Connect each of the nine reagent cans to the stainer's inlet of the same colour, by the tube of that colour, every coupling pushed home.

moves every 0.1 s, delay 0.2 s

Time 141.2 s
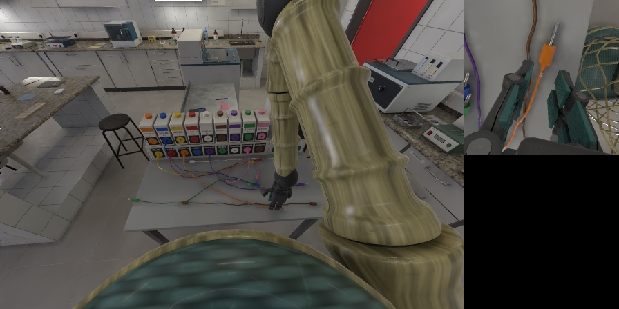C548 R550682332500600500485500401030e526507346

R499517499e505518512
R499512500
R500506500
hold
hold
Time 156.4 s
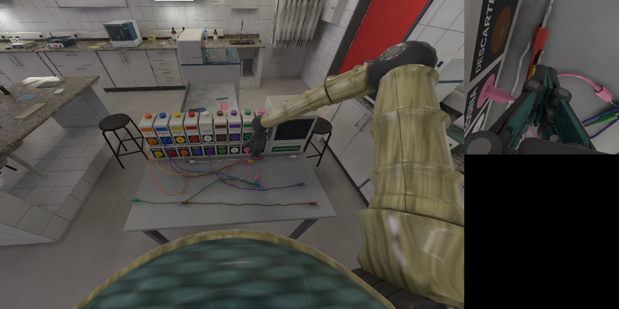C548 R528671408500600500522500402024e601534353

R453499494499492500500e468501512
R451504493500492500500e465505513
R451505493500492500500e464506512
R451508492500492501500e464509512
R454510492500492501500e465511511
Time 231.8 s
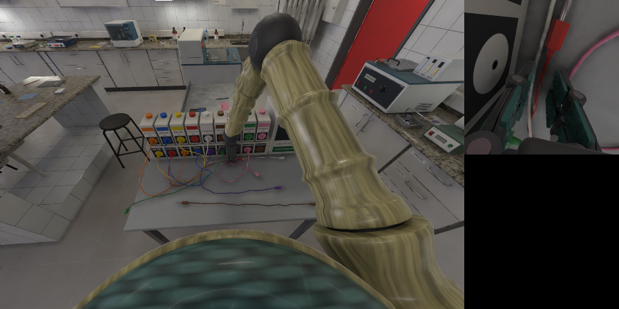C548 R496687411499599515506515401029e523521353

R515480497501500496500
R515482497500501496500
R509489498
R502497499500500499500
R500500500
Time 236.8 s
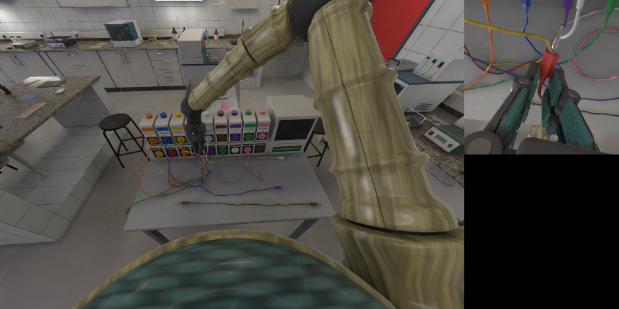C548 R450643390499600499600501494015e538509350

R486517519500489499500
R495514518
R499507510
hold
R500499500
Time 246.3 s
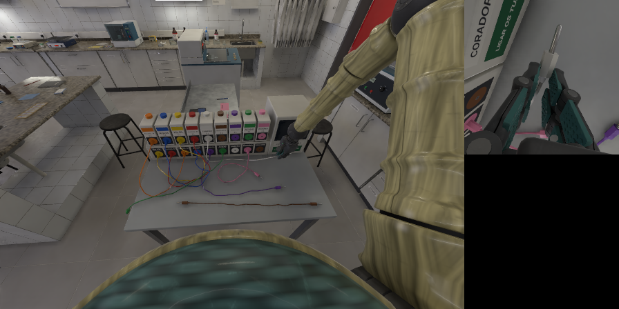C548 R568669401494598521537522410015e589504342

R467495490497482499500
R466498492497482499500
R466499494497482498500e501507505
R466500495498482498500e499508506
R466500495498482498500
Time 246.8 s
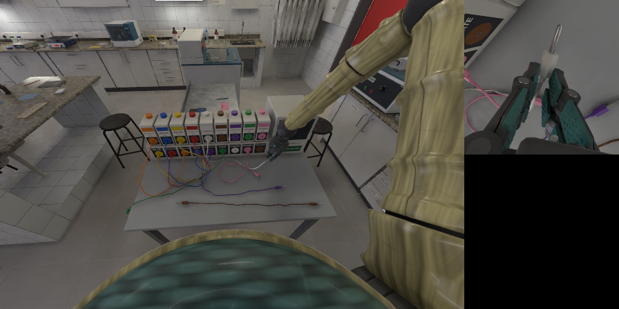C548 R552667397492599513564515425015e590504341

R466500495498482498500
R466499495498482498500
R466500494498482498500e490508508
R466501494499482498500e488508508
R466500495499482498500e487507508
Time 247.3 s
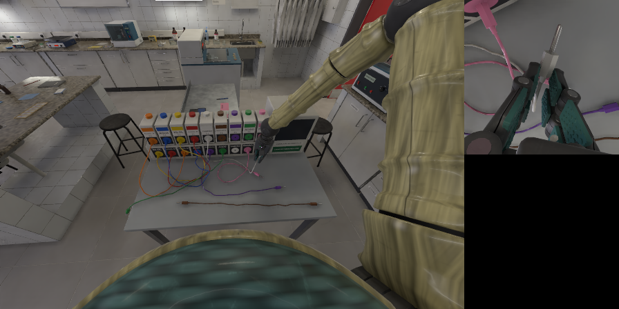C548 R533667394493600507587509451015e585508346

R465500496499482497500e483508509
R465502498499482497500e481509510
R466505501500482497500e480511511
R468507504500482498500
R474512510500482498500
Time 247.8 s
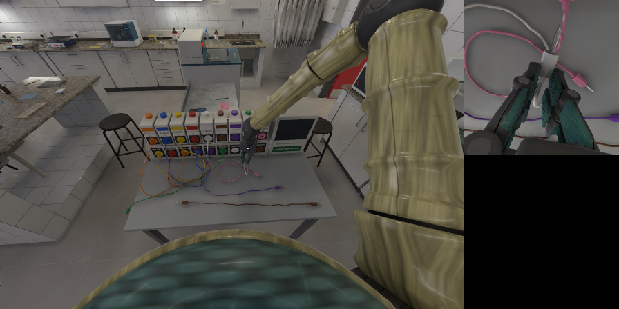C548 R515668392497600504599503484015e575513351

R480516515500483497500
R487517518501490498500
R494515517
R499508510e501512505
R501502503500500500500e504505502
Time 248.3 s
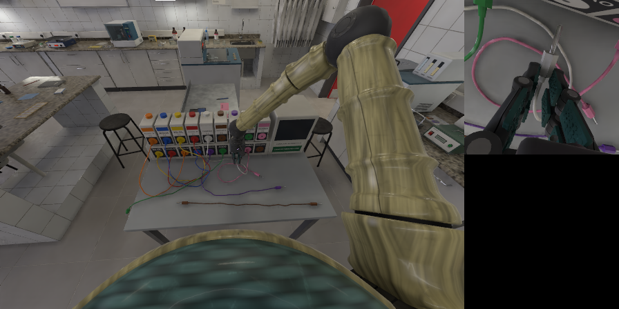C548 R505676401500600503600500507015e568524357

hold
hold
hold
hold
R499500504
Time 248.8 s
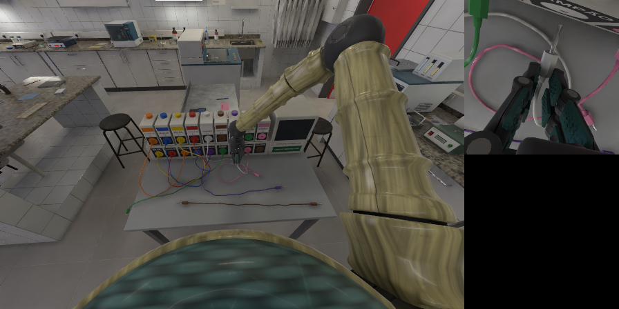C548 R505677401500600503600499507015e569525358

R497500509501499501500
R497500512
R499500512
R499500511501500500500
R499500510503500500500
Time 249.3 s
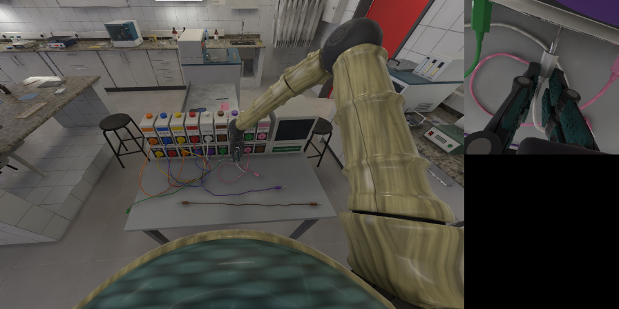C548 R504677405499600504600500507015e569528359

R499501506507500500500
R499501505510500501500e478483495
R499501503512500501500e467477492
R499501504511500501500
R499499508507499500500
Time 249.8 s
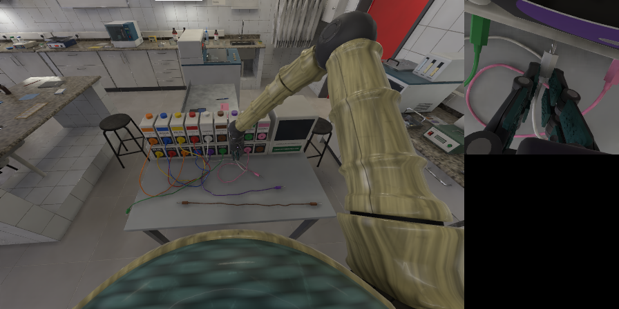C548 R504678408498598518600501507015e560522357

R498497515
R498497520502500500500
R498497525e505507503
R498499521
hold
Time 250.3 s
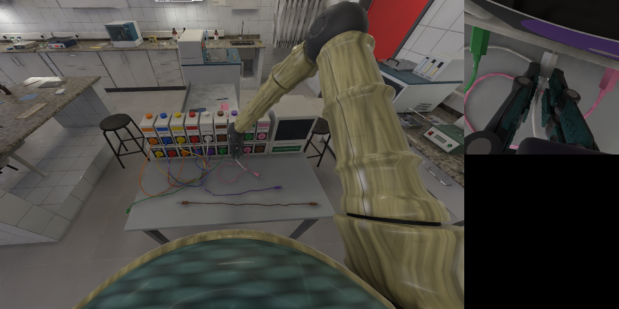C548 R504677412499598520600499507015e557522358

hold
R499499509
R499499504
R499498502
R499498501502500501518
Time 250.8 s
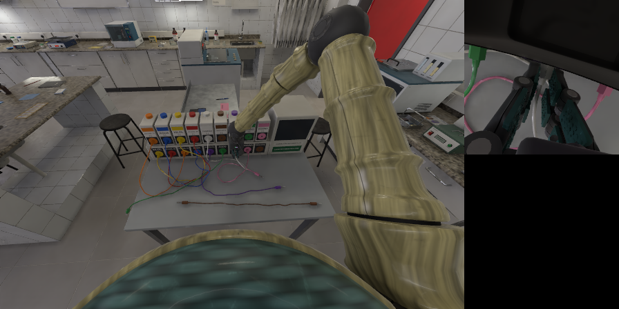C548 R504677411499598521600500507014e557521357

hold
R499498500502500500500
hold
R500498499
R500489494
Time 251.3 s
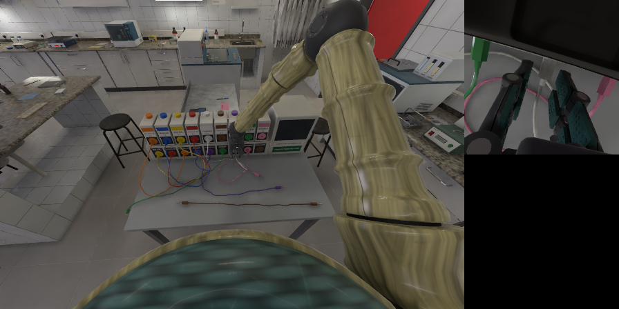C548 R504677412499597522600500507033e555520356

R501477489
R501469482500504500500e505473485
R501468477499509500519
R502472477498513500500
R503476478497516500500
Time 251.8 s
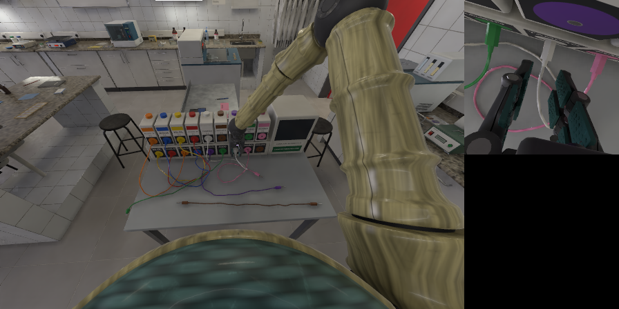C548 R504665405500597522600500501033e555508350

R506478477497518500500
R510479477497518500500e505479485
R516482478497517501500
R521485480497518501500
R524489482497518501500
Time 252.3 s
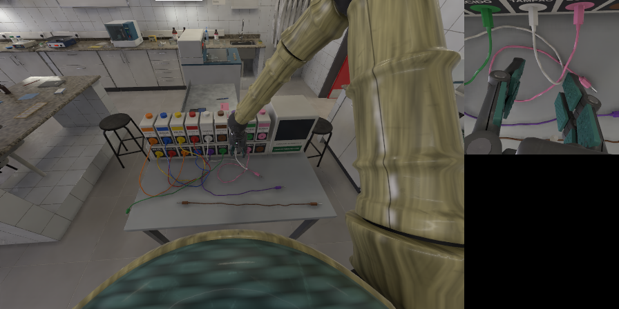C548 R509653392505598517595501469052e556495341

R525493482497517501500
R527498482498517501500e511491491
R527503483498518501500e509494494
R526507483498517501500e506497497
R526510483498517501500e504498498
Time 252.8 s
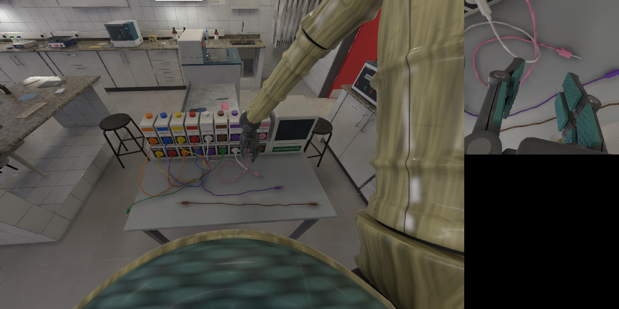C548 R525650382508599511577501436052e561488334

R525511484498517501500e502500500
R525513484498517501500
R525514484498517502500
R524515484498517502500
R524515484499518502500
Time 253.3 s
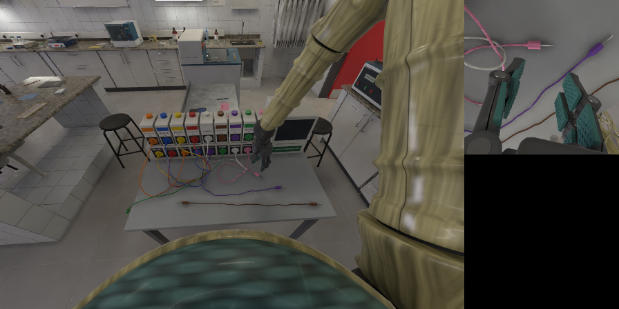C548 R539658373507600505552500415052e563488334

R523516485499518501500
R522516485499517501500
R522518486499517502500
R521520487499517502500
R519522488500516502500
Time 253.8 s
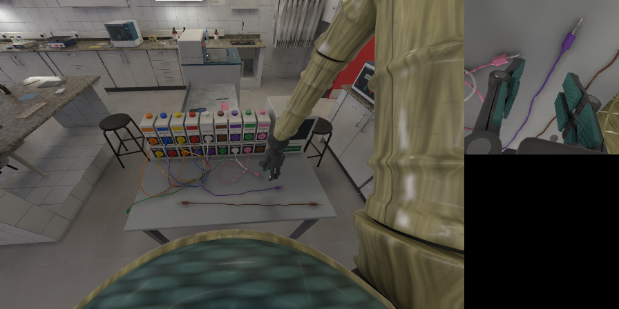C548 R552667365504600501521500402052e563492338

R513522491500510501500
R506519495
R502511498
hold
R500500499
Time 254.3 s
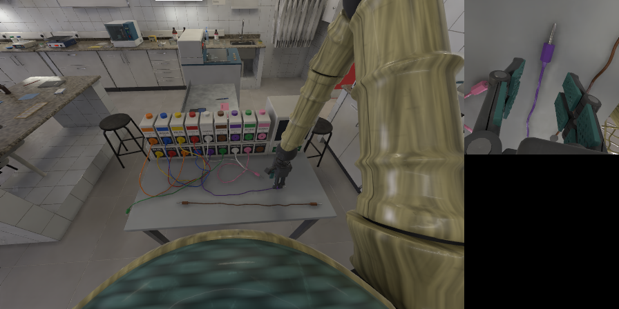C548 R557676361502600500509500400052e560500344

hold
R499501500500499500479
R499508500500498500500
R499515499500497500500
R499518499500497500500
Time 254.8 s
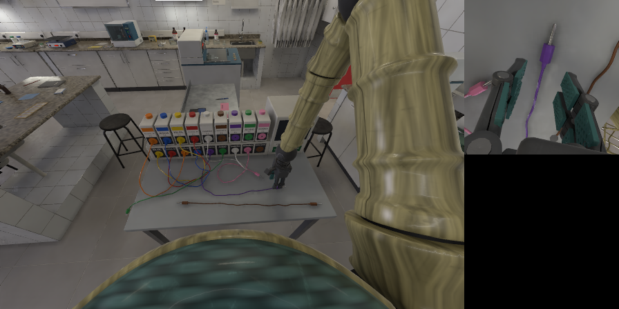C548 R557678361502600500511500401030e558501345

R499518499500497500500
R499519499
R500518500
R500513500
R500507500
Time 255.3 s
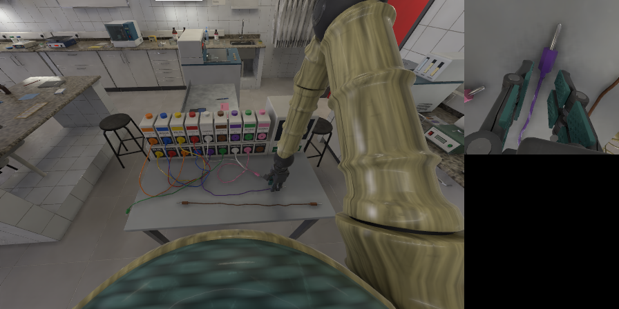C548 R556688361502600500515500401031e552511351

hold
R500500499
R500500500500500500470
R500500500
hold
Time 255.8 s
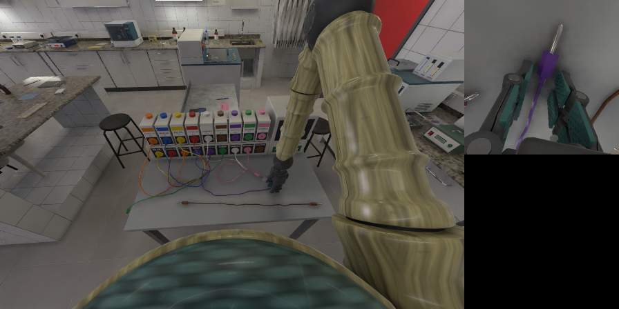C548 R557690361502600500515500401027e551513353

hold
hold
hold
R499491500
R499480500500499500500
R500470499500494499500
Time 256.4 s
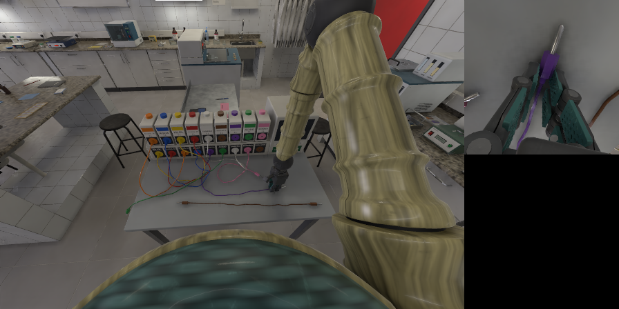C548 R557690361502600500515500401016e552511352

R499464499500489499500e521468478
R496464502500485500500
R493467504500483500500
R487472508500482500500
R480476512500482500500
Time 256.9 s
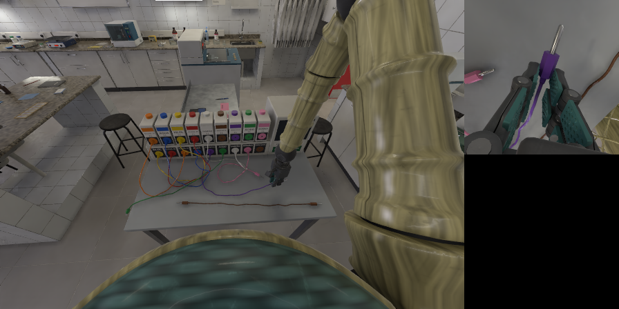C548 R556673361503600501532500405016e563495340

R475481514500482500500
R474483515500482500500e518498495
R474485516500482500500e517501497
R473486516500482500500e514503499
R472487516500482500500e512505501
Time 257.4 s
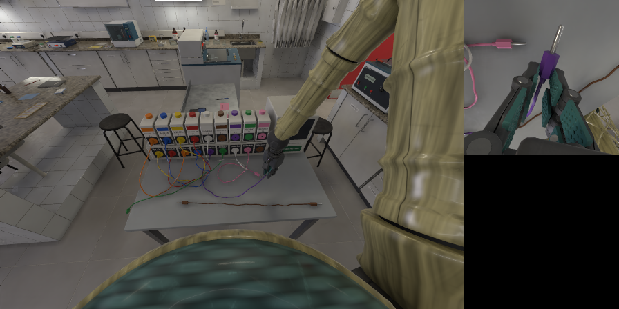C548 R544661368503600502563500422016e573491336

R472487516501482500500e509505503
R472487516501482500500
R473487516500482500500
R473487516500482500500
R472487516500483500500e505509505
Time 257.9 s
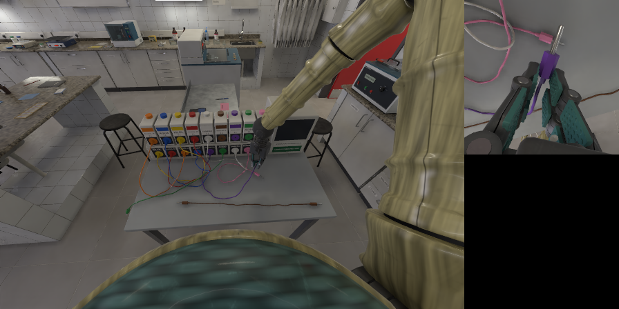C548 R528654377503600504586500449016e578494337

R472489516500483500500e504511507
R473490518501482500500e502511508
R474492521501482501500e501513510
R476496523500482501500e500517513
R480502525500482500500e499520515
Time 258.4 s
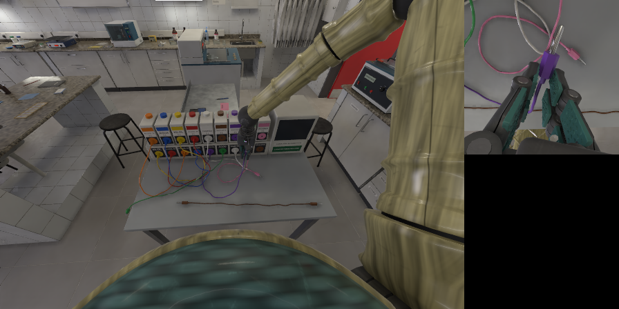C548 R512647388501600505599500484016e579500341

R484507527501483500500e498523516
R490511524501490500500e497521514
R496512519501497500500
R499508510
hold
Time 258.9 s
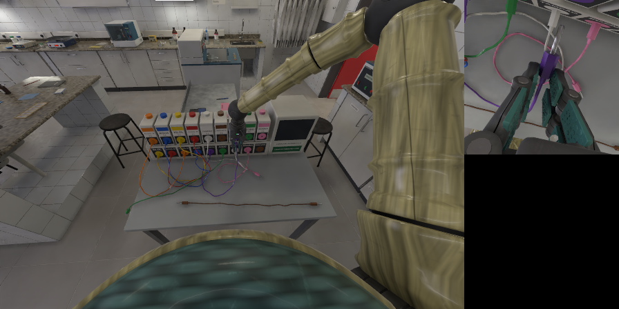C548 R504650400500600505600499507016e578511349

hold
hold
hold
R500500506
R500500511
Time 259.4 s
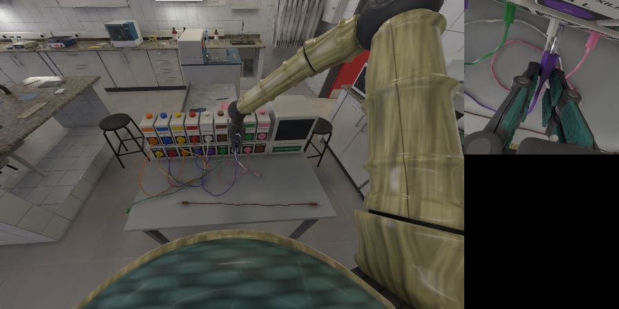C548 R504652402500600505600499507016e577511349

R500501512499500501500
R499500512500500501500
R499500511
R499500509503500500500
R499500507507500500500
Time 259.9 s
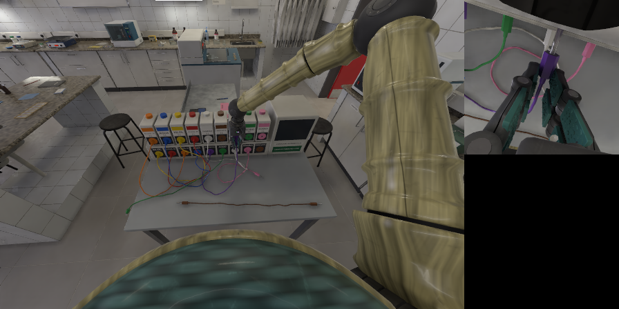C548 R504652408499600505600500507016e577515351

R499500506510500501500e489487494
R499501506512500501500e485483492
R499501507512500501500e480481492
R499499512e485489496
R498496519e495499501
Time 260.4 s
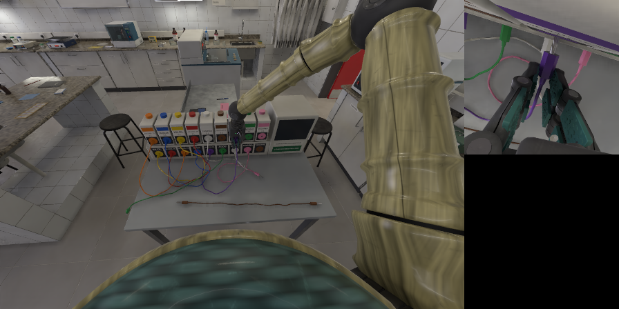C548 R504652409499598518600500507016e571508349

R498497523502500500500e500506504
R498497525
R498499521
hold
hold
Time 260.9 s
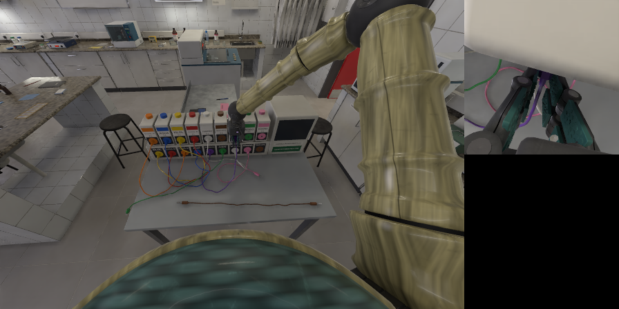C548 R504652414499598519600500507017e571511351

hold
R499498508
R500498503
R500498501
R499498500502500500516
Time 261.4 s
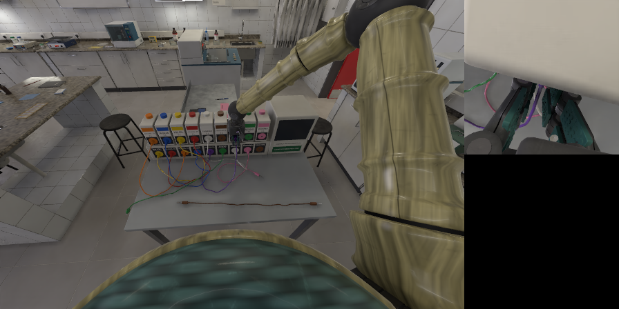C548 R504652413498598520600500507016e571509350

R499498500502500500500
hold
hold
R500498498
R500488493
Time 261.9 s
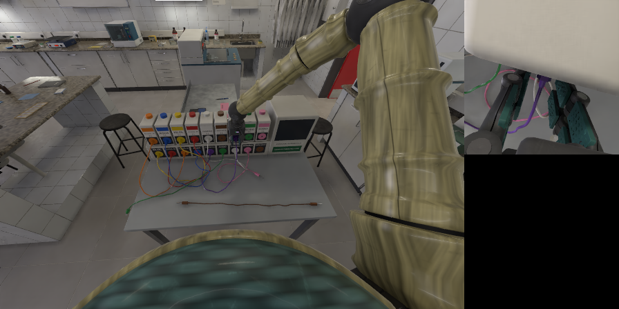C548 R504652413498598522600500507032e570508349

R500477486500499500500
R501473475500495500500e516480483
R500477465499490500520e521482483
R494487462498486500500e515488488
R486498463497483499500e507496496
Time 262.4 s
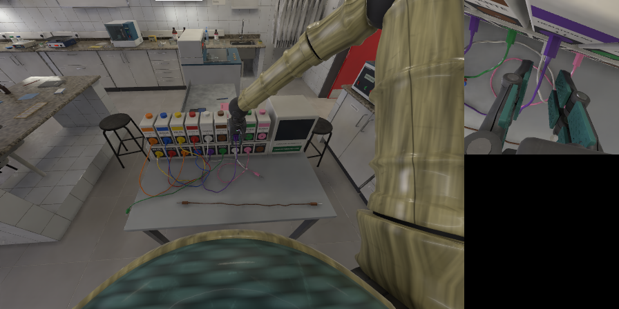C548 R504641403497598522599500515033e575499342

R478506466497481499500
R474511469497481499500
R472513470497482499500
R472514472497482499500e487512511
R471514472497482499500e486514512
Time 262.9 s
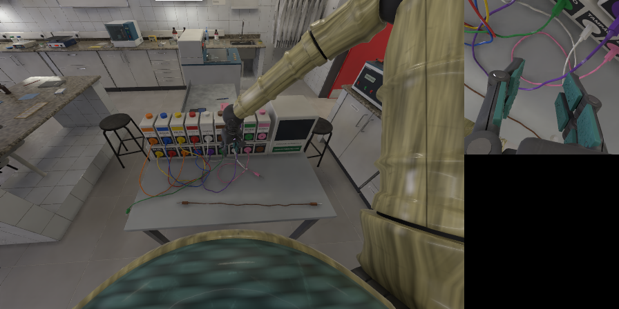C548 R491645383492599515586500550052e573499343

R471514473498482499500e483514512
R471514474498482499500e480513511
R471515473498482498500e479514511
R471514473498482498500
R471514473498482498500
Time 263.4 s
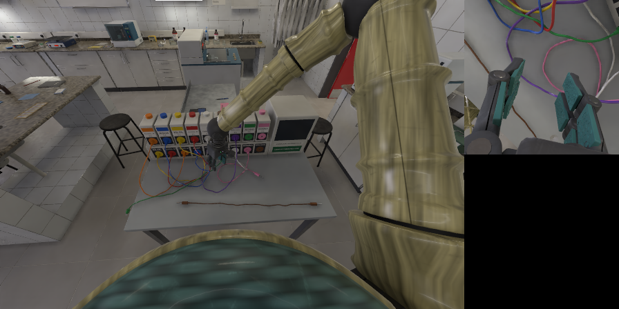C548 R475653368491599508564500577052e562506349

R471514473499482499500
R471514473499482499500e474514508
R472514474499482498500e474517509
R472515474499482498500e471517507
R471516474499482498500e468516505
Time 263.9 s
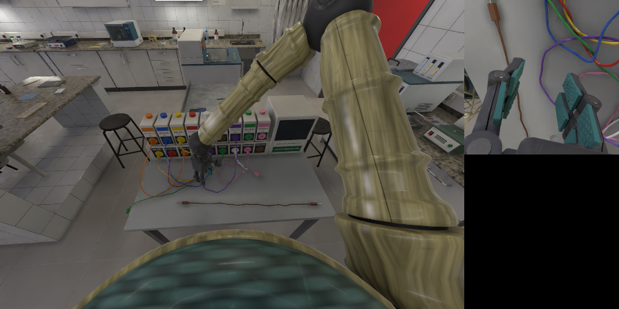C548 R460661353493600503534500594052e547514353

R471516474499482498500e467518505
R473519475500482498500e466519504
R477523477500483498500
R485523485500489499500
R492520493
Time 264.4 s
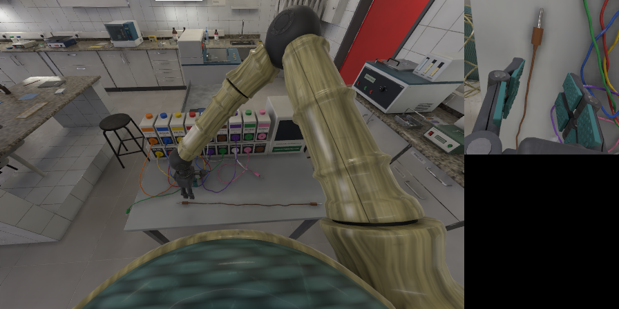C548 R446672339497600500501500600052e528524355

R497512497
hold
R500499500500500500500
hold
R500501500500500500478
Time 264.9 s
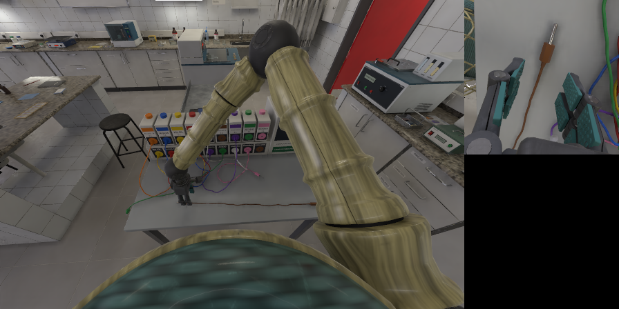C548 R444676338497600500500500600052e523528356

R500508500
R500516500e496513504
R500519500
R500519500
R500519500500499500500
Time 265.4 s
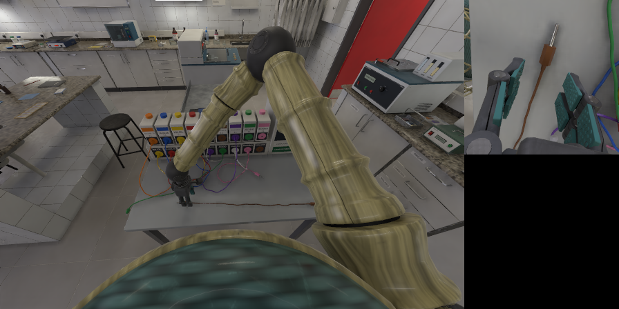C548 R444682338497600500500500600052e521532357

R500518500
R500513500
R499507500
hold
hold
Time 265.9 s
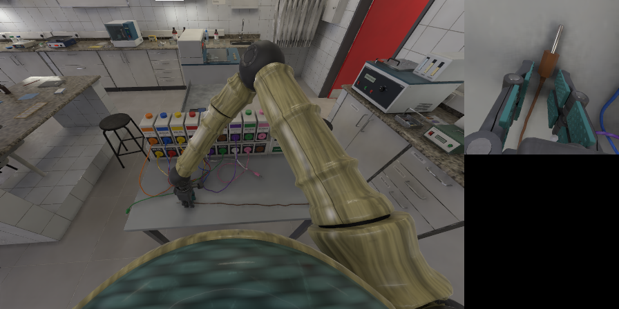C548 R444690338497600500499500600030e517537357

R501500500500500500470
hold
hold
hold
hold
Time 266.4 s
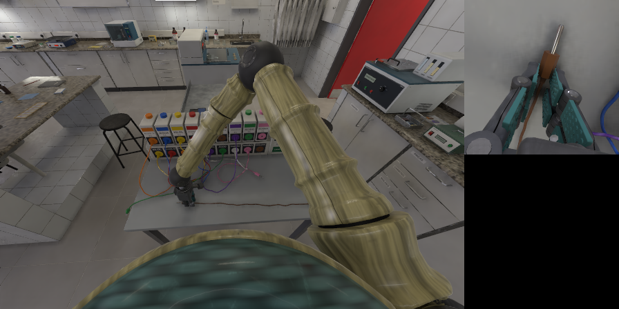C548 R444690339497600500499500600016e517537357

hold
R500491500e505496500
R500480500500501500500e510488499
R499469499500506500500e511479496
R500463500500512500500e512473493
R503463504500515500500e516472493
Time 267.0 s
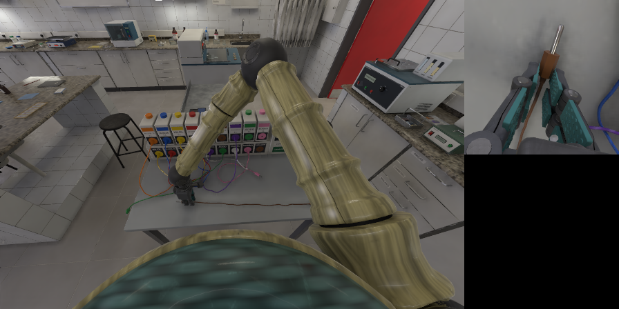C548 R444682338497600500503500600016e521532357

R507466508499517500500e520475494
R512471514499518500500e522479495
R517476521500518499500e526482497
R520481524500518499500
R521484526500518500500
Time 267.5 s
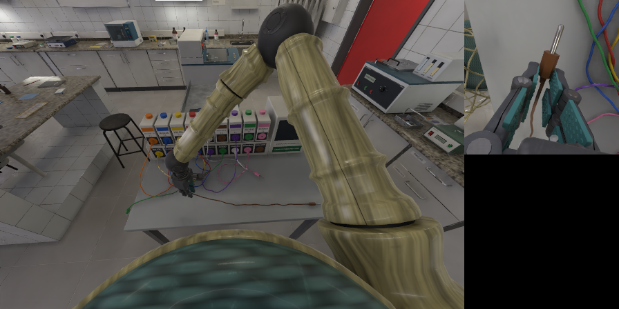C548 R448666343497600501531500595016e532518353

R521485527500518500500
R522486526500518500500
R522488526500518500500e524492498
R522487527500518500500e524493498
R522487527500518499500e521492496
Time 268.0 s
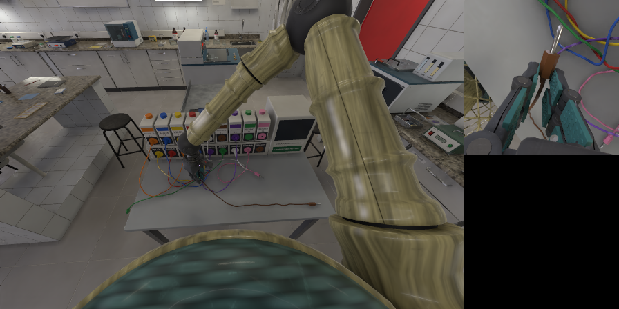C548 R460658358498600501562500578016e546512352

R522487527500518499500e520492495
R521487526500518500500e520492495
R522486526500518500500e518492495
R522488528500518499500e517494496
R521489529500518499500e515496497
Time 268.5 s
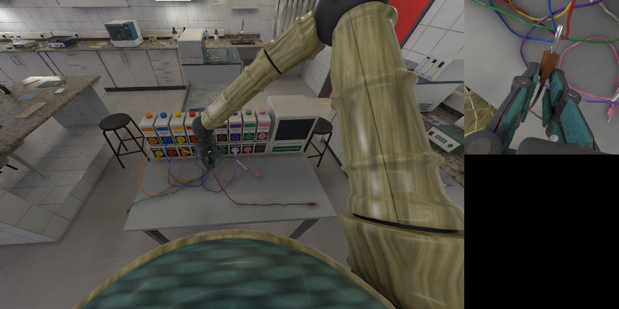C548 R473649374499600502587500549016e557508350

R519492530500518500500e512498498
R518496531501518500500e509501500
R514502532501518500500
R510507532500517500500
R505512527500510499500
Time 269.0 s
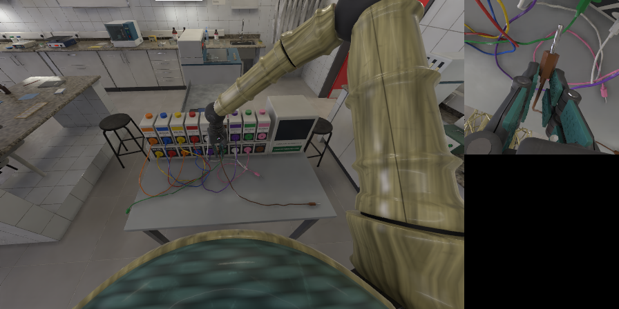C548 R483647392499600502599500517016e564508350

R501513520
R499507511501501500500
hold
hold
R500500499
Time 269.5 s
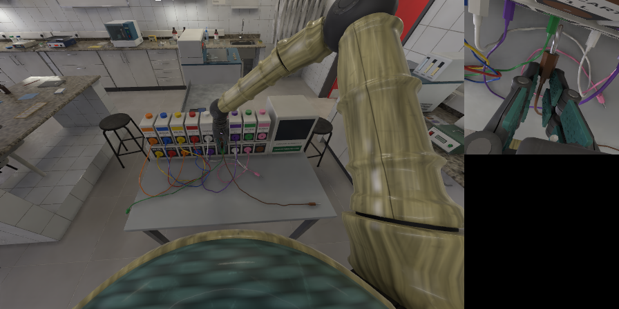C548 R485651401500600502600500507016e561513352

hold
hold
hold
R499500504
R499501509e503508504
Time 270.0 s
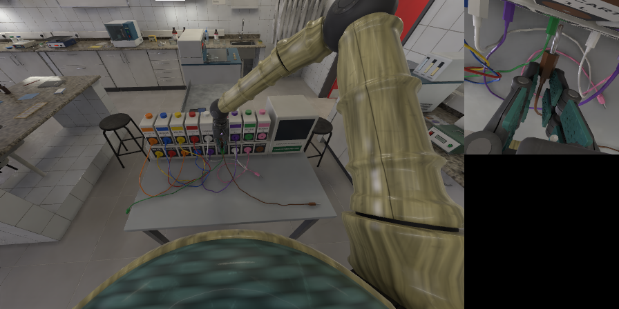C548 R485651401500600502600500507016e561513352

R499502512
R499501513
R499499511501500500500
R499500509503500500500
R499501506507500501500
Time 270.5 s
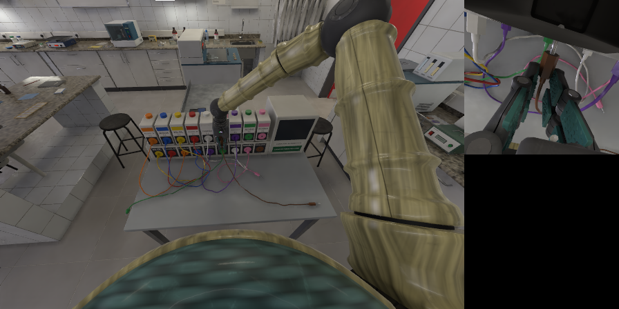C548 R484652406500600502600500507016e561516354

R499501505511500501500
R499501505513499501500
R499501506512500501500
R499499511508500501500e486489494
R498497518e497500500
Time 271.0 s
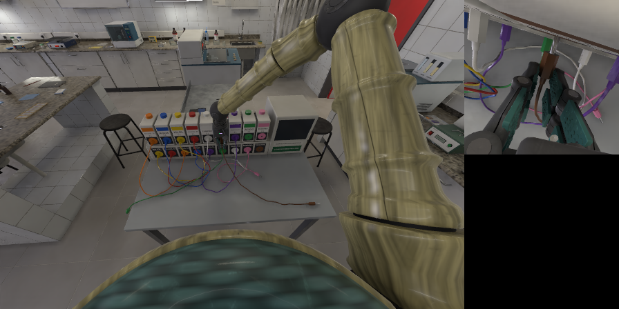C548 R484653407499598518600500507016e553508351

R498497524e501506504
R498498525e501508505
R498499522e499505503
Re496499499
hold
